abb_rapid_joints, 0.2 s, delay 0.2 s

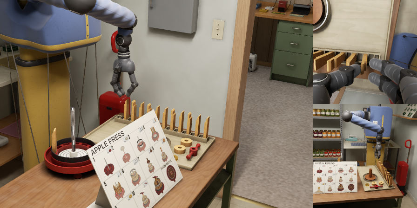R joints 94 18 -113 129 -70 -13 3, 500 3 172, 5 1 -100, -96 -27 -5, 14, tips 0 -19 176, 15 18 178, -15 18 178. Torso joints 848. Camera 1909 -1495 948, -58 72 -37, 77 64 5
MoveAbsJ [94.3,18.0,-113.4,129.2,-70.3,-13.4,2.9], vmax, fine, tool0;
g_MoveTo 14.2;
Set_thumb [0.0,-18.9,176.5];
Set_index [15.2,17.7,177.7];
Set_middle [-15.2,17.9,178.2];
Set_torso [848.1];

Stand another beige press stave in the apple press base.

MoveAbsJ [93.1,16.4,-113.4,127.4,-70.2,-14.0,3.5], vmax, fine, tool0;
g_MoveTo 14.3;
Set_thumb [0.0,-18.8,176.4];
Set_index [15.2,17.8,177.6];
Set_middle [-15.2,18.0,178.2];
